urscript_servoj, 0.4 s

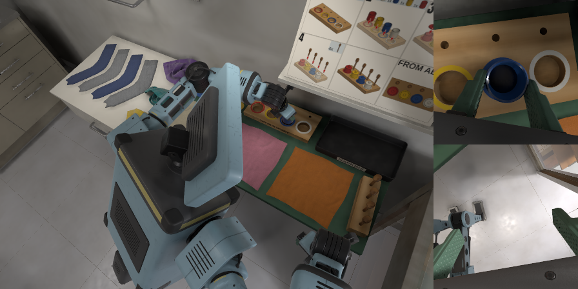R joints 66 125 -22 136 120 -79 27, 299 -418 935, 0 0 -100, 0 -100 0, 110. L joints 132 17 -93 85 74 -80 68, 641 46 880, 43 -1 -90, -4 -100 -1, 47. Torso joints 285. Base. Camera 108 -400 1813, 19 48 -85, 80 -58 -15
servoj([1.1461, 2.1745, -0.3803, 2.3674, 2.1000, -1.3724, 0.4675]) # right
rq_move(0) # right
servoj([2.3096, 0.2966, -1.6178, 1.4851, 1.2836, -1.4040, 1.1827]) # left
rq_move(145) # left
set_torso([0.285])
set_base([0.000, 0.000, 0.0000])

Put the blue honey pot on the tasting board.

servoj([2.3025, 0.3011, -1.6209, 1.4945, 1.2757, -1.4002, 1.1897]) # left
rq_move(155) # left
set_base([0.000, 0.000, 0.0001])
